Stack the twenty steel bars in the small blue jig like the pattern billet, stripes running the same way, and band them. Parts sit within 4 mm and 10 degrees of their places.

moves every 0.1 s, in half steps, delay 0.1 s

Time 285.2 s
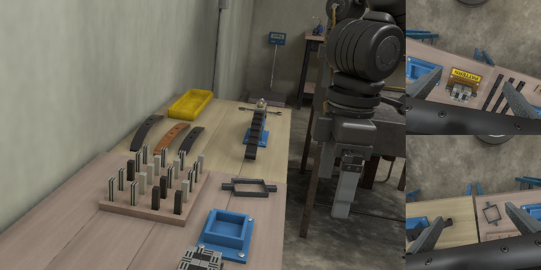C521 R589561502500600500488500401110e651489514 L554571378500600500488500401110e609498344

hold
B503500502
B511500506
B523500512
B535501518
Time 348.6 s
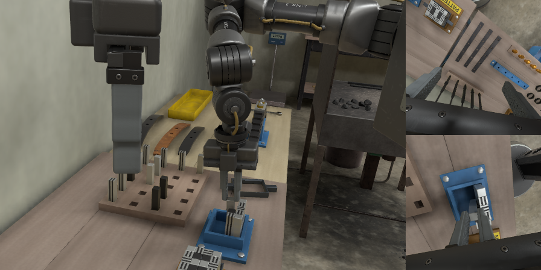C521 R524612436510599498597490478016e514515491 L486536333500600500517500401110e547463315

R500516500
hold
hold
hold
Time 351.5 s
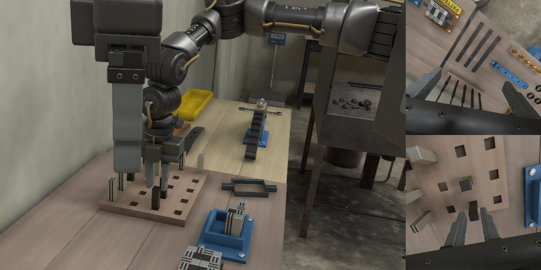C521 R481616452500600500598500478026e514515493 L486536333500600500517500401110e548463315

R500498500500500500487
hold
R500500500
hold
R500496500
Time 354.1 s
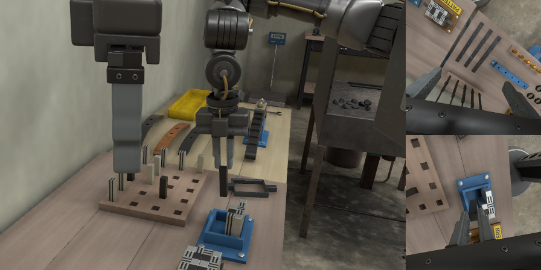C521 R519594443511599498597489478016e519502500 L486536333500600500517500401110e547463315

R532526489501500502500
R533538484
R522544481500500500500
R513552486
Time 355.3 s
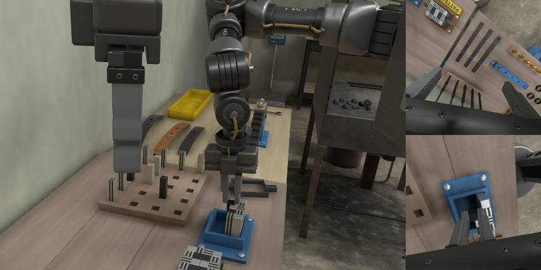C521 R525614440510599498597489478016e515517495 L486536333500600500517500401110e547463315

R500498500
R500500500500500500510
hold
hold
R500498500
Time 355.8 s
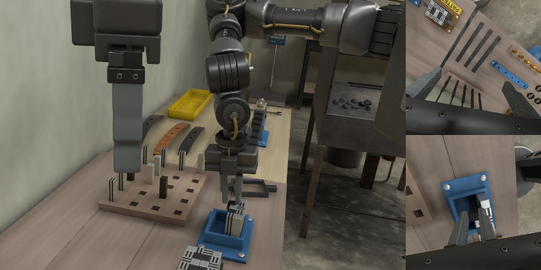C521 R525614440510599498597489478026e515517495 L486536333500600500517500401110e547463315

R500498500
R500490500
R500484500
R494480502500494500500e500478500
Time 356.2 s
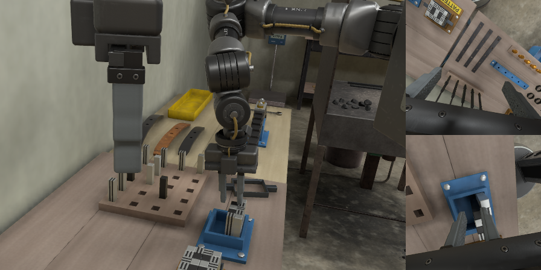C521 R525613440510599498597490478026e515516495 L486536333500600500517500401110e547463315

R483484505500484500500
R457486510499468502500
R436490516499454502500
R413492523497444505500
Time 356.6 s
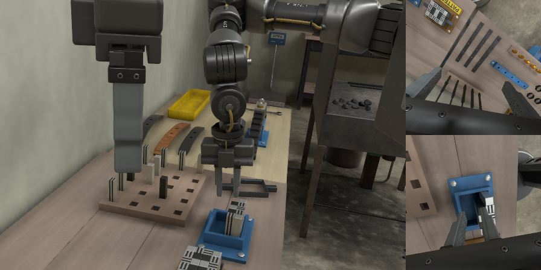C521 R521610441510599499599490489026e515513495 L486536333500600500517500401110e547462315

R401494526497442505500
R397494527497442505500e497480490
R397496525497440505500e493480477
R397498525497440505500
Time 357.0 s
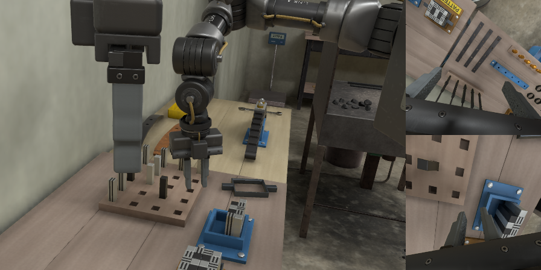C521 R501609446508600500595493529026e516510495 L486536333500600500517500401110e547462315

R399500525499440504500
R397500525499440504500
R397504525497440505500
R397506525497440505500e484520459
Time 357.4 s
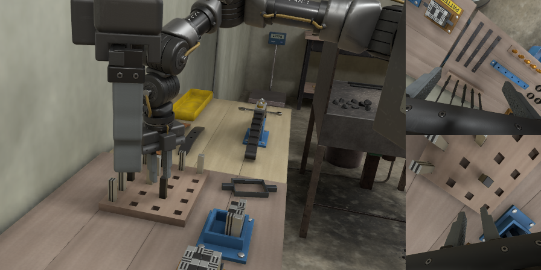C521 R477608452505600501571496570026e512508486 L486536333500600500517500401110e548463315

R399508525497440505500e482534451
R410512521499444504500e483540440
R424514517499448504500e485538440
R449516510499460504500e492534457 Le501500502
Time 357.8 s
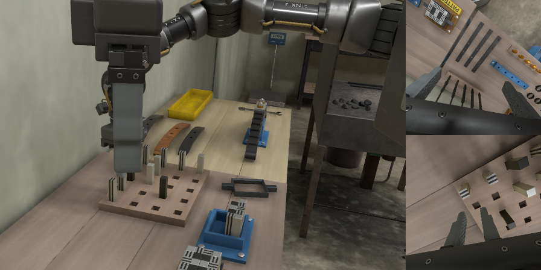C521 R459610456502600501541499591026e510513478 L486536333500600500517500401110e547462315

R473516506499476504500e495528476
R490520503501490502500e500524485
R501528502e501528489
R500518500
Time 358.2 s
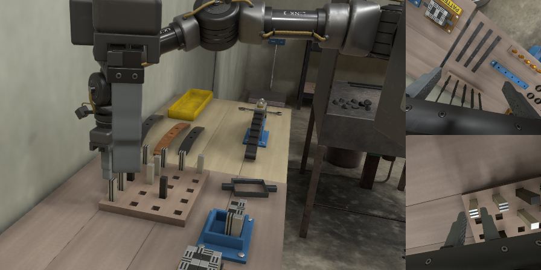C521 R452613458500600500522500597026e509520470 L486536333500600500517500401110e548463315

hold
hold
hold
hold
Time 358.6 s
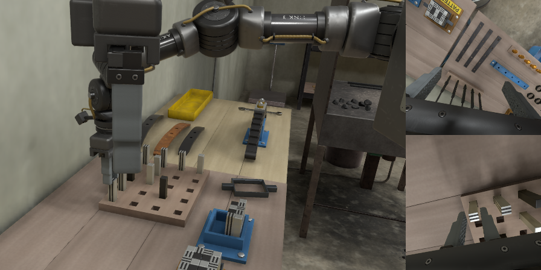C521 R452616458500600501522499597026e509522470 L486536333500600500517500401110e548463315

hold
R500500500500500500487
hold
hold
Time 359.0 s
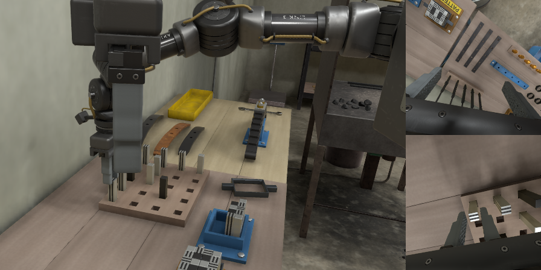C521 R452616458500600500522500597022e509522470 L486536333500600500517500401110e548463315

hold
R502494499
R502486499500500500496
R500472500
R500460500
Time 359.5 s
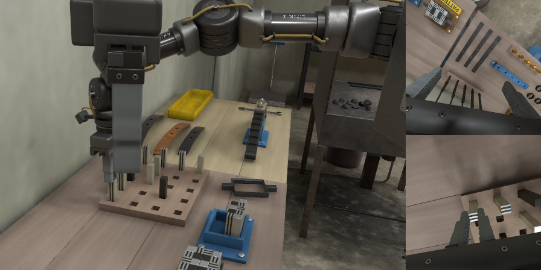C521 R452615458500600501522499597016e509521470 L486536333500600500517500401110e548463315

R504452499500504500500
R510456499500510500500
R528468496499522498500
R552472493501540496500
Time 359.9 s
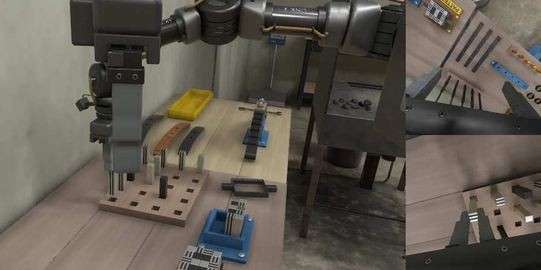C521 R453606458500600501525499597016e509515473 L486536333500600500517500401110e548463315

R572472490501552496500
R586472488501556498500e522470569
R596476485503558497500e522466562
R601480484503560495500e521470552
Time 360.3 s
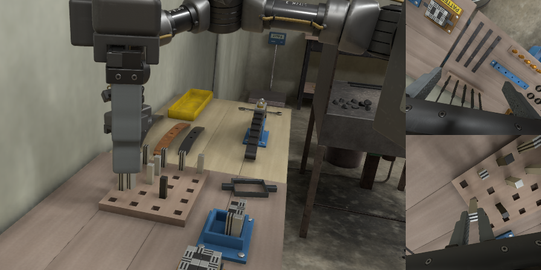C521 R466601456502600501555498583016e512510486 L486536333500600500517500401110e548463315

R597480483500560494500e521470544
R599486484500560494500e519478536
R599486484502560493500e518480532
R598488487503560495500e516480527
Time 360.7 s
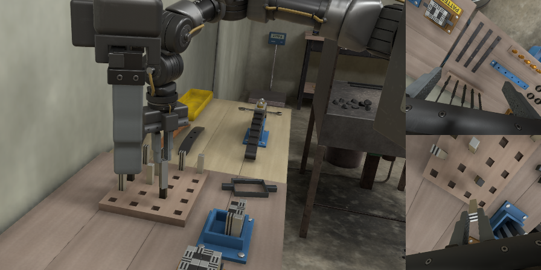C521 R486597453505600501585496553016e517504496 L486536333500600500517500401110e548463315

R598490485503560495500e513486523
R599490484502560493500e512492520
R593494484500558494500
R582496487501556496500
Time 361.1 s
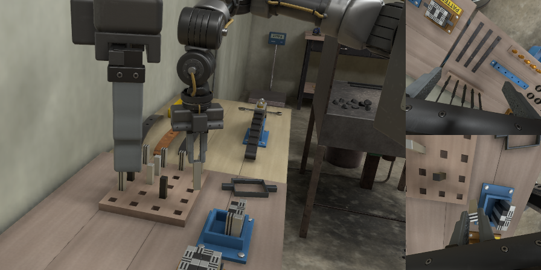C521 R506595450507600500599493513016e520501502 L486536333500600500517500401110e547462315

R562496491501546496500
R538498493501530496500
R517498495501516496500
hold
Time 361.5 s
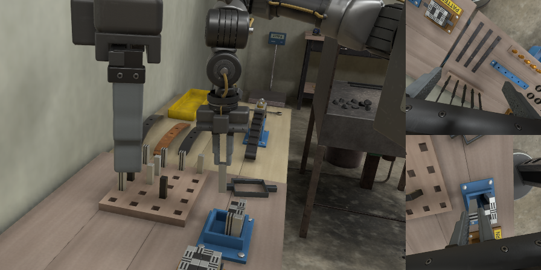C521 R519594448509600498598490481016e521502504 L486536333500600500517500401110e548463315

R502498499500502500500
hold
hold
R517512495
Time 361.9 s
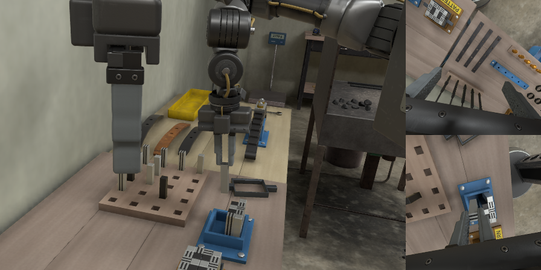C521 R519594447510599498597490478016e521502504 L486536333500600500517500401110e548463315

R532526489
R533540484
R522546483
R513552488
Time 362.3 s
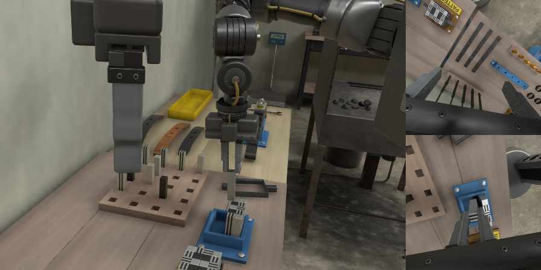C521 R524599446510600498597490478016e520506503 L486536333500600500517500401110e548463315

R505552495e490532488
R501546498
R500538500
R502526499
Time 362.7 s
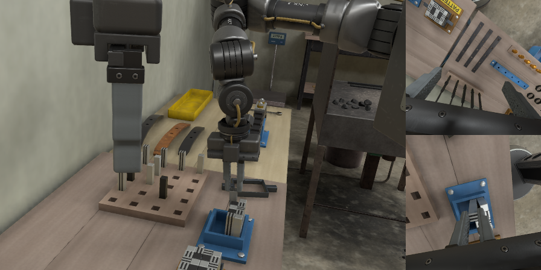C521 R526610444510599498597490478016e517513499 L486536333500600500517500401110e547462315

R500516500
R500506500
hold
hold
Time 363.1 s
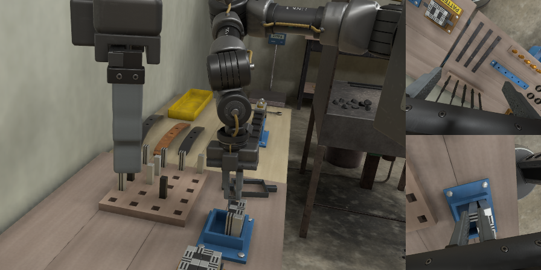C521 R526614444510599498597490478016e517517499 L486536333500600500517500401110e547462315

hold
R500500500500500500510
hold
hold
hold
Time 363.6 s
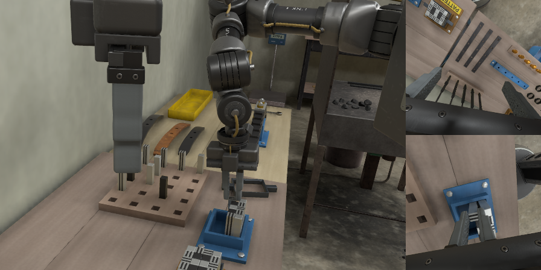C521 R526614444510599498597490478025e517517499 L486536333500600500517500401110e547462315

hold
hold
R500494500
R500486500
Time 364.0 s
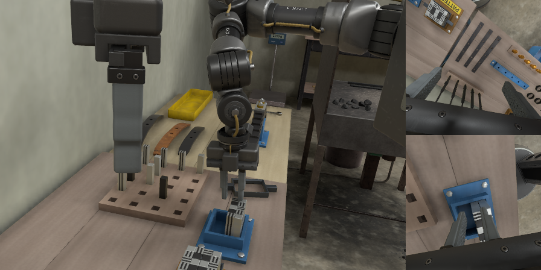C521 R526614444510599498597490478026e517517499 L486536333500600500517500401110e547462315

R498482501500496500500
R490482503500490500500
R472484510499478502500
R448488521499460502500
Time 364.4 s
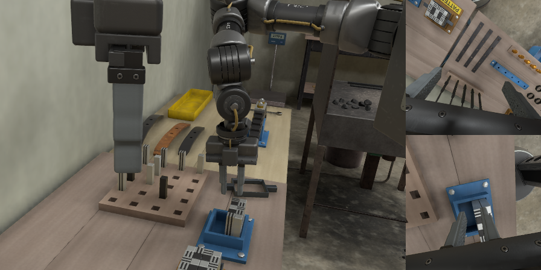C521 R524611444510599498598490483026e517514500 L486536333500600500517500401110e547462315

R426490531499448502500
R412492535499442502500
R405494539497440505500e504478505
R403496540497440505500
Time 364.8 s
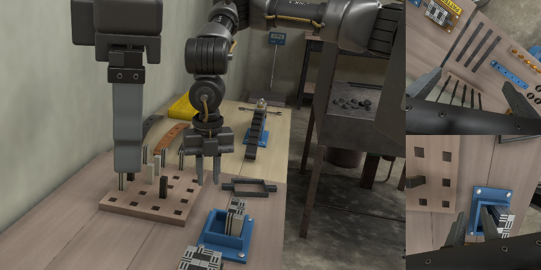C521 R509609451509600500598492519026e519511502 L486536333500600500517500401110e547462315

R401496539497440505500
R401500539497440505500
R401502539498440507500
R401504539498442507500
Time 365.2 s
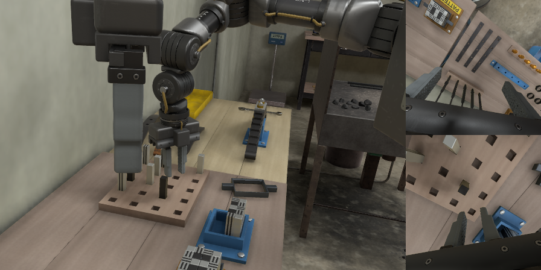C521 R488608459506600500581495558026e518509500 L486536333500600500517500401110e547462315

R400504537499440504500
R401506539499440504500e481516462
R408508534497442505500e481528464
R419512531497444505500e484532457
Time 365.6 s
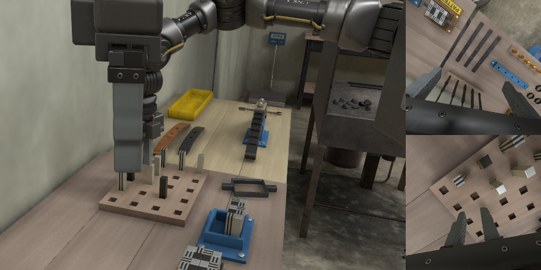C521 R468609467502600500550498586026e515510493 L486536333500600500517500401110e547462315

R438514524499452504500e482530459
R463514515501468504500e488526472
R483518507501484502500
R496524501
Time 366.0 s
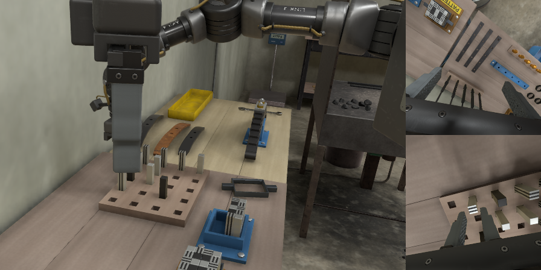C521 R457612471500600500523500597026e512516485 L486536333500600500517500401110e548463315

R500522500501498502500
hold
hold
hold
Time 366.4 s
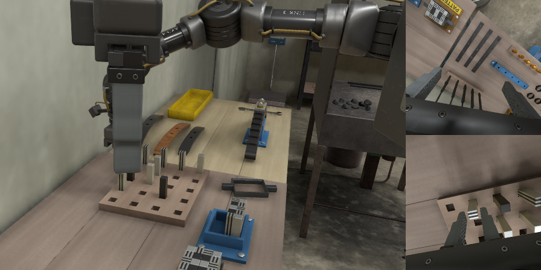C521 R456616472500600500522500598026e511519484 L486536333500600500517500401110e548463315

hold
hold
R500500500500500500487
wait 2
R502500499
hold
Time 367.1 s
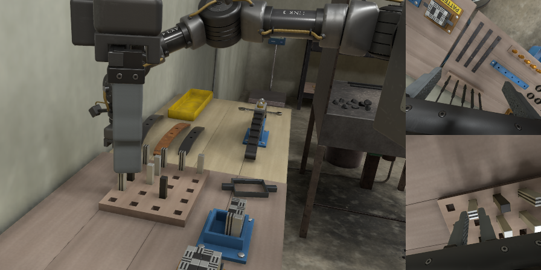C521 R456615471500600500522500598016e511519484 L486536333500600500517500401110e548463315

hold
R500496500500500500496
R500486500
R500472500
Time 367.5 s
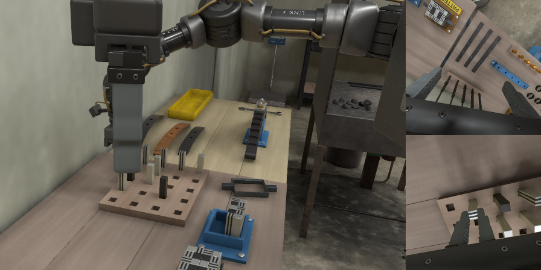C521 R456615471500600500522500598016e511519484 L486536333500600500517500401110e548463315

R500458500
R503454497500504500500
R509458493499510498500
R524466483499522498500
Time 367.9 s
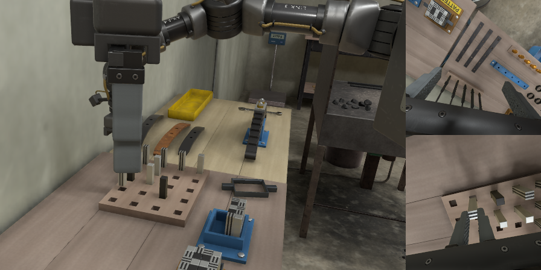C521 R457607471500600500524500597016e512514486 L486536333500600500517500401110e548463315

R541470470501540498500
R559472458503552497500
R571474449503556495500
R578476445503558495500e510476522
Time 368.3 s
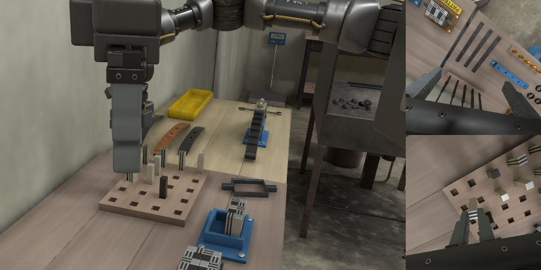C521 R466602465501600501551498586016e514510491 L486536333500600500517500401110e548463315

R581480442501560496500e507468509
R581482440502560493500e505470505
R581484440502560493500e501478496
R579486442503560495500e500478492
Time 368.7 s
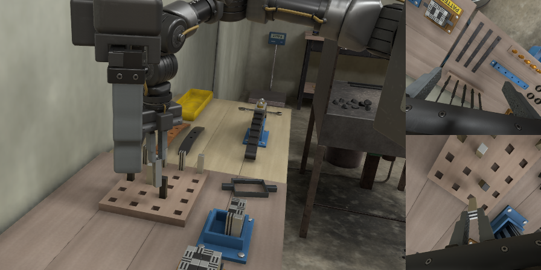C521 R482598453505600501582495558016e516505494 L486536333500600500517500401110e548463315

R581486442503560495500e498488492
R581490442502560493500e496494485
R579490440500558494500e495488481
R575494443501558496500e493486477
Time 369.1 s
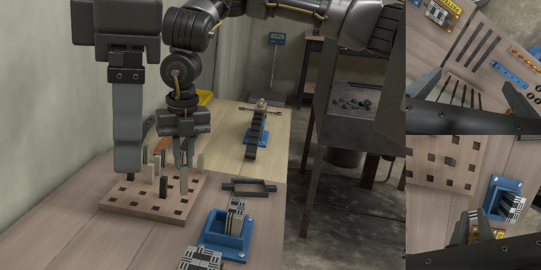C521 R498595441508600500598492518016e515502492 L486536333500600500517500401110e548463315

R567494450503556495500
R552496462503548495500
R531498477501532496500
R516500489499516498500
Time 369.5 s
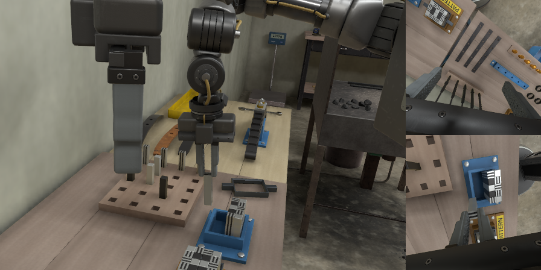C521 R510594432510599499598490482016e514501488 L486536333500600500517500401110e547462315

hold
R502498499500502500500
hold
hold
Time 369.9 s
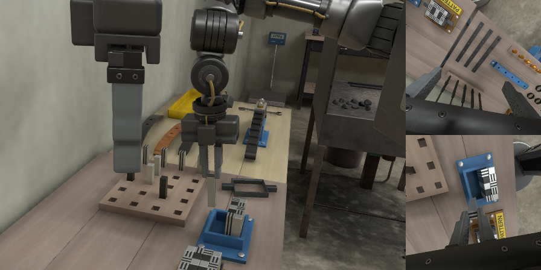C521 R512594431511599498597489478016e514502487 L486536333500600500517500401110e547462315

R517512495
R532526489
R533540484
R522546483
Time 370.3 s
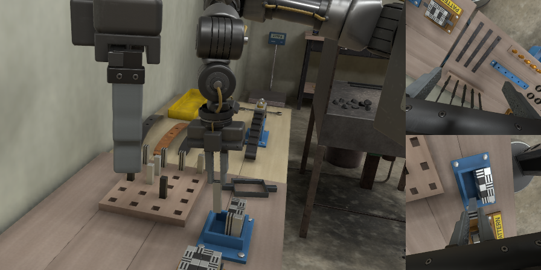C521 R516598429510599498597489478016e513504486 L486536333500600500517500401110e547462315

R511552488
R503550495
R500546500e496530495
R500540500e496522493
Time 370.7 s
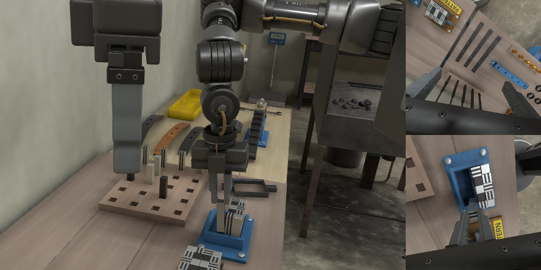C521 R518609427511599498597489478016e511512483 L486536333500600500517500401110e547462315

R502526499
R502514499
R500506500
hold
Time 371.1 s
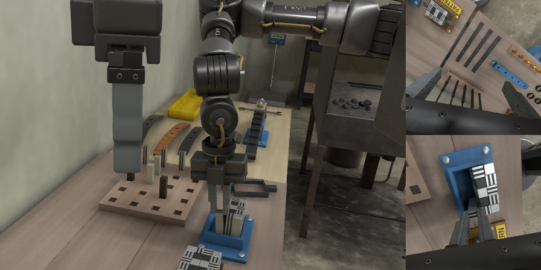C521 R518614427510599498597489478016e511516482 L486536333500600500517500401110e547462315

hold
hold
R502500499500500500510
hold
hold
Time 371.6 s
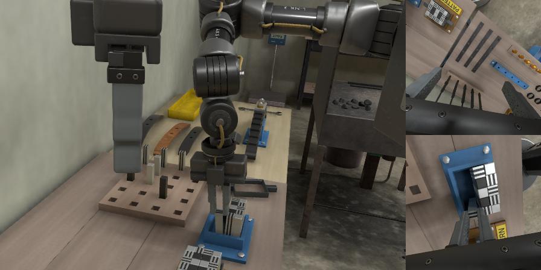C521 R518614427510599498597489478018e511516482 L486536333500600500517500401110e547462315

hold
R500494500
R500486500
R499480502
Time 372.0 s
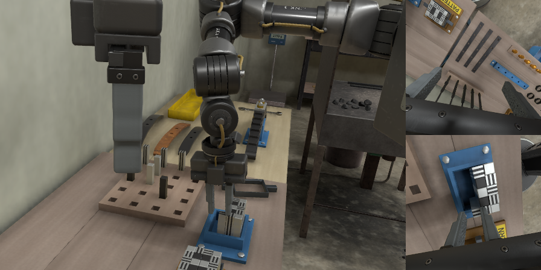C521 R518613427511599498597489478026e511516482 L486536333500600500517500401110e547462315

R494480508
R481484522501500502500
R464488541501500504500
R449490560502500506500
